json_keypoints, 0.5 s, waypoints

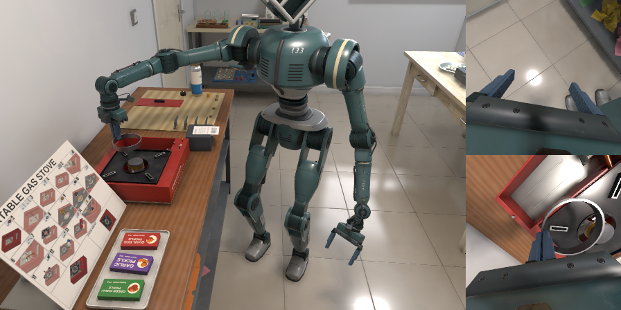R 563 -476 949, 0 0 -100, -1 100 0, 2. L 224 370 468, 51 -17 -84, -35 -94 -2, 110. Base. Camera 1339 557 1618, -71 -46 -53, -54 84 -1
{"right": {"points": [563.6, -475.4, 1069.1, 563.6, -486.7, 949.2, 563.3, -465.0, 949.1]}, "left": {"points": [162.9, 389.9, 568.9, 201.5, 308.9, 466.1, 246.4, 430.9, 469.0]}, "base": [0.0, 0.0, 0.000]}

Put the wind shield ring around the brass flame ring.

{"right": {"points": [573.7, -414.6, 1065.9, 570.0, -424.4, 946.0, 577.6, -405.9, 945.9]}, "left": {"points": [162.6, 389.9, 568.8, 201.3, 308.9, 465.9, 246.2, 430.9, 468.9]}, "base": [-0.2, -0.1, 0.000]}
